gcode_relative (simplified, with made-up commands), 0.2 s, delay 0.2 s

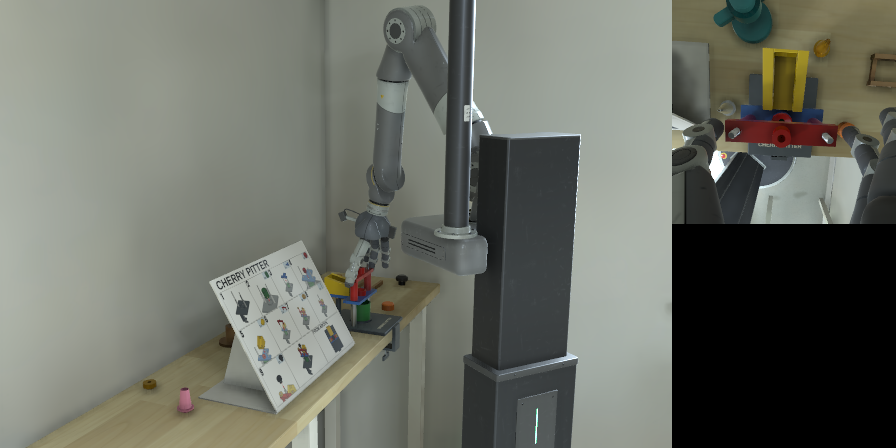R 408 138 150, 18 16 -97, 66 -75 0, 145, tips 0 -86 176, 30 113 166, 0 83 178, -30 115 165. Base. Camera -1246 993 654, 89 -42 -19, -43 -90 0

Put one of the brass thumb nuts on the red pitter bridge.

G91 G1 X0.1 Y0.3 Z10.8 A0.0 B0.0 C0.0 S144.7
M100 (index) 0.0 0.3 -1.4
M100 (ring) 0.0 1.0 0.2
